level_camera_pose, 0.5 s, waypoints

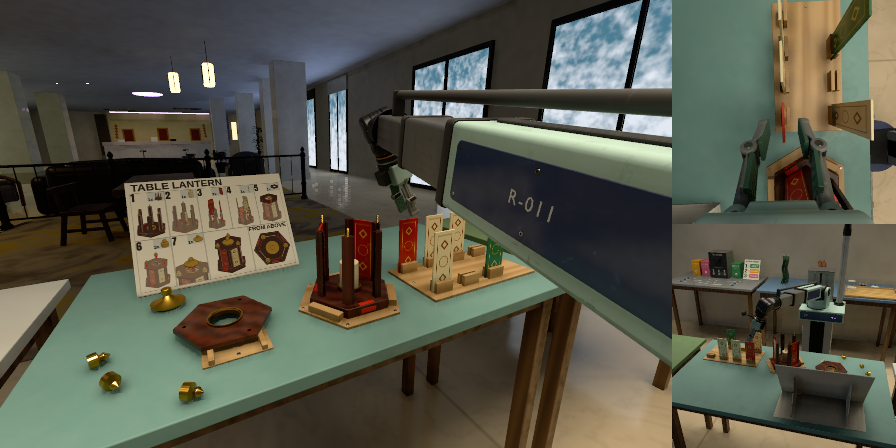R 185 175 800, 38 91 18, 44 0 -90, 36. Camera 365, 0 26 97, 100 2 0
R546544450538591518544500410036

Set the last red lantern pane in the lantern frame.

R548555451538591519544500410036
